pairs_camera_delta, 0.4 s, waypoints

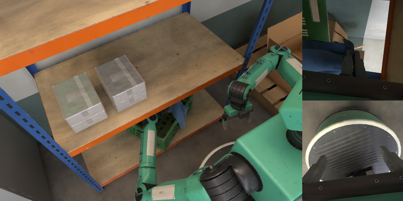R 408 109 1031, 21 73 65, 94 -33 7, 110. L 111 -23 1259, 56 -61 56, 10 -62 -78, 3. Camera 1412, -7 -58 -81

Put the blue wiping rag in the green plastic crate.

R: position x=+0 y=+0 z=+0 | L: position x=+13 y=-6 z=+88 rotation rx=-12.8 ry=-7.0 rz=+9.8 grip=+2
